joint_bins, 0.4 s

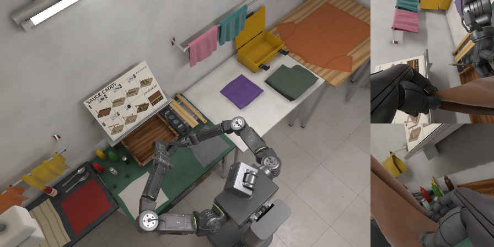R joints 80 19 -107 75 40 11 121, 580 124 224, -25 92 -31, 96 27 2, 25, tips 13 19 104, 18 57 106, 3 58 105, -10 59 102, -23 60 92. L joints 134 51 -123 115 72 -39 7, 568 167 413, 58 24 -78, -50 86 -11, 0, tips 14 -38 104, 19 -44 106, 4 -38 105, -10 -38 103, -24 -40 92. Torso joints 778. Base. Camera -107 329 1821, 43 -23 -87, -63 -77 -10

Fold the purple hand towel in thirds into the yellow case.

128 128 128 128 128 128 128 36 128 130 128 128 122 128 128 123 128 128 123 128 128 123 128 128 128 128 128 128 128 128 1 128 128 128 128 128 128 128 128 128 128 128 128 128 128 128 128 128 128 128
